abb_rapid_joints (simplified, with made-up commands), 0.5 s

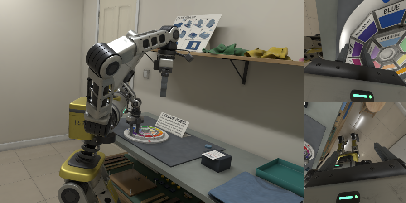R joints -8 144 54 96 -28 108 -132, 284 -189 450, 0 0 -100, 0 -100 0, 110. L joints 38 135 -84 138 -89 42 137, 127 453 43, 0 1 -100, 74 67 1, 39. Torso joints 384. Base. Camera 272 -1117 598, -3 98 -20, 99 5 9
T_ROB_R: MoveAbsJ [-8.0,144.3,53.8,95.5,-28.4,107.8,-132.0], v10, fine, tool0;
T_ROB_R: g_MoveTo 110.0;
T_ROB_L: MoveAbsJ [38.2,135.2,-83.8,137.9,-89.3,42.3,136.8], v10, fine, tool0;
T_ROB_L: g_MoveTo 38.6;
Set_torso [383.6];
Set_base [0.0,0.0,0.0];

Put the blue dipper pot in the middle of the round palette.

T_ROB_R: MoveAbsJ [-8.0,144.2,53.8,95.7,-28.4,107.6,-132.0], v10, fine, tool0;
T_ROB_L: MoveAbsJ [38.5,135.4,-83.4,137.5,-87.6,42.9,135.3], v10, fine, tool0;
T_ROB_L: g_MoveTo 45.7;
